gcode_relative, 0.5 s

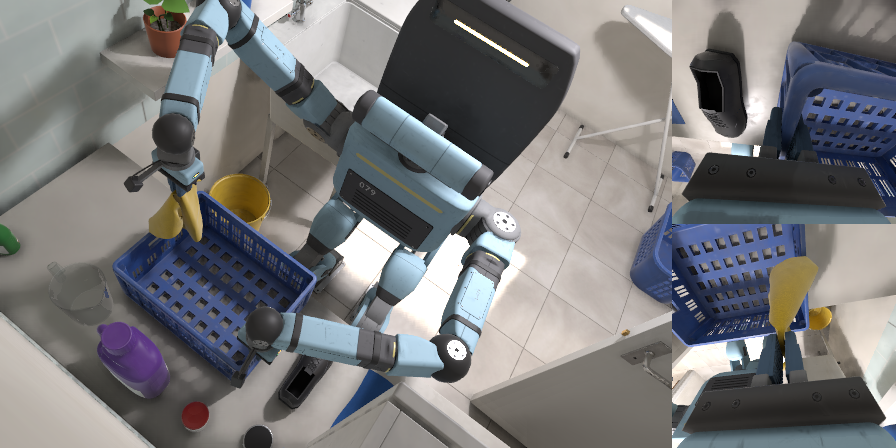R 544 -359 1214, 0 0 -100, 1 -100 0, 8. L 664 -22 1006, 0 0 -100, 0 -100 0, 10. Camera 935 116 2107, -52 -15 -84, -56 80 20

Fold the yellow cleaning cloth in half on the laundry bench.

T1 G91 G1 X16.0 Y-42.4 Z62.3 A0.0 B0.0 C0.0 S0.0
T2 G91 G1 X0.0 Y0.0 Z0.0 A0.0 B0.0 C0.0 S0.0
